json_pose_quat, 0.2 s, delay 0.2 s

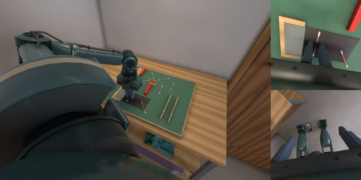R 338 -98 261, 0 0 -100, 0 -100 0, 110. L 294 472 33, 0 0 -100, 50 -87 0, 15. Base. Head 58 43. Camera 73 70 500, 39 62 -68, 85 -53 0
{"right": {"position": [0.338, -0.098, 0.261], "rotation": [0.000, -1.000, 0.000, 0.000], "gripper": 0.110}, "left": {"position": [0.294, 0.472, 0.033], "rotation": [0.000, -0.967, -0.256, 0.001], "gripper": 0.015}, "base": [0.000, 0.000, 0.000], "head": [1.010, 0.752]}

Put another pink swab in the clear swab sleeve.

{"left": {"position": [0.294, 0.472, 0.040], "gripper": 0.017}}
